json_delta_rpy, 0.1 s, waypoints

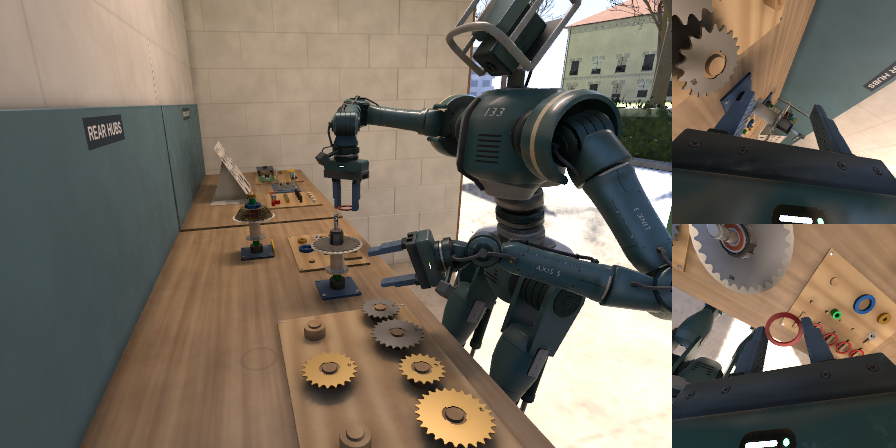R 422 -111 188, 1 0 -100, 70 -71 0, 44. L 418 149 118, 80 -52 -30, 38 4 92, 71. Base. Camera 682 866 453, -22 -93 -30, -97 24 -2

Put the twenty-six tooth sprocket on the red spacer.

{"right": {"position": {"x": 30.4, "y": 55.3, "z": 41.2}, "rotation": {"roll": 0.0, "pitch": -0.1, "yaw": 0.7}, "grip": 0.31}, "left": {"position": {"x": 5.9, "y": 85.2, "z": -17.3}, "rotation": {"roll": 3.3, "pitch": 20.1, "yaw": 15.5}, "grip": 1.00}, "base": {"forward": 0.3, "left": 0.4, "turn_left": 0.0}}
